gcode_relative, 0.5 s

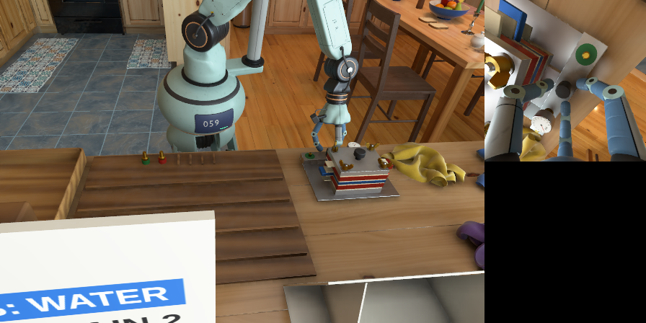R 370 280 53, 25 -7 -97, -93 27 -25, 42, tips 0 -29 147, 25 14 147, -25 15 147. Base. Camera 1040 -329 681, -70 32 -63, 38 92 5

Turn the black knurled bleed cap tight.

G91 G1 X3.7 Y-1.0 Z-2.3 A-10.6 B9.4 C55.9 S41.6
